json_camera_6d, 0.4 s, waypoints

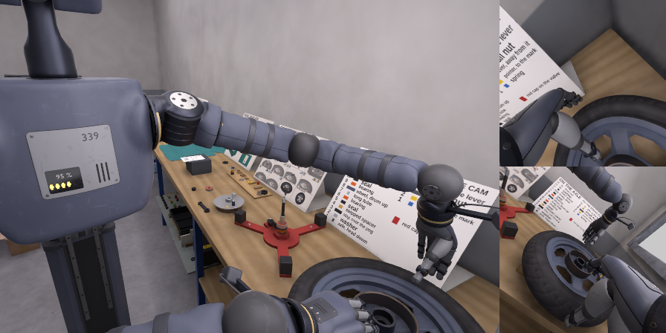R 132 283 440, 27 83 49, 79 -48 38, 96, tips 15 -10 123, 21 103 125, 4 105 125, -12 105 122, -28 103 103. L 388 236 584, -30 94 14, -78 -16 -60, 96, tips 15 11 124, 21 -104 125, 4 -104 125, -12 -105 122, -28 -103 103. Base. Camera 523, 2 -94 -34
{"right": {"position": [0.132, 0.283, 0.440], "rotation": [-0.547, -0.288, 0.786, 0.793, -0.481, 0.375], "gripper": 0.096, "thumb": [0.015, -0.010, 0.123], "index": [0.021, 0.103, 0.125], "middle": [0.004, 0.105, 0.125], "ring": [-0.012, 0.105, 0.122], "little": [-0.028, 0.103, 0.103]}, "left": {"position": [0.388, 0.236, 0.584], "rotation": [0.542, 0.293, -0.788, -0.785, -0.159, -0.599], "gripper": 0.096, "thumb": [0.015, 0.011, 0.124], "index": [0.021, -0.104, 0.125], "middle": [0.004, -0.104, 0.125], "ring": [-0.012, -0.105, 0.122], "little": [-0.028, -0.103, 0.103]}, "base": [0.000, 0.000, 0.000]}

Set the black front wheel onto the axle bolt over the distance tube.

{"right": {"position": [0.132, 0.315, 0.449], "rotation": [-0.546, -0.288, 0.787, 0.793, -0.481, 0.374], "gripper": 0.096, "thumb": [0.015, -0.011, 0.123], "index": [0.021, 0.103, 0.125], "middle": [0.004, 0.105, 0.125], "ring": [-0.012, 0.105, 0.122], "little": [-0.028, 0.103, 0.103]}, "left": {"position": [0.388, 0.268, 0.594], "rotation": [0.542, 0.293, -0.788, -0.785, -0.159, -0.599], "gripper": 0.096, "thumb": [0.015, 0.011, 0.123], "index": [0.021, -0.104, 0.124], "middle": [0.004, -0.104, 0.125], "ring": [-0.013, -0.105, 0.122], "little": [-0.028, -0.103, 0.103]}, "base": [0.000, 0.000, 0.000]}
